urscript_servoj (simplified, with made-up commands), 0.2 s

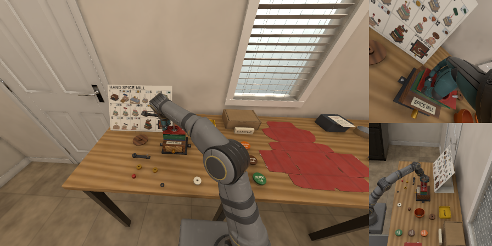R joints -21 33 26 63 -35 70 59, 516 295 129, -15 7 -99, 97 -16 -16, 6, tips 15 26 90, 15 51 91, 5 37 55. Torso joints 447. Base. Camera 25 165 571, 78 5 -63, 6 -100 0
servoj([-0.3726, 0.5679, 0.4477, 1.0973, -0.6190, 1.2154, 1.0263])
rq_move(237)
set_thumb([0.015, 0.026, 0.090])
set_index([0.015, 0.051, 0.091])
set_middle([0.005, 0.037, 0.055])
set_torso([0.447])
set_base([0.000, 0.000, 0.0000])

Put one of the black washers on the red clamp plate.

servoj([-0.3719, 0.5669, 0.4467, 1.1067, -0.6198, 1.2076, 1.0309])
rq_move(255)
set_thumb([0.015, 0.029, 0.089])
set_index([0.015, 0.048, 0.090])
